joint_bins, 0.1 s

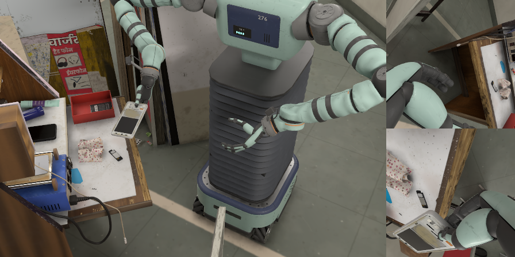R joints 22 84 -48 139 9 -51 -83, 449 -263 118, 96 28 4, 3 4 -100, 0, tips 13 35 104, 18 42 105, 4 43 105. L joints 82 70 -108 127 135 24 59, 429 71 126, 6 -100 -4, -65 -7 76, 66, tips 13 0 104, 18 -78 105, 3 -79 105. Torso joints 191. Camera 1336 476 1034, -64 -38 -67, -50 87 -1

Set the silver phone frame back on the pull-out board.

125 114 129 129 133 98 138 0 128 128 128 128 128 128 128 128 128 128 128 128 128 128 128 128 209 128 128 128 128 128 128 128 128 128 128
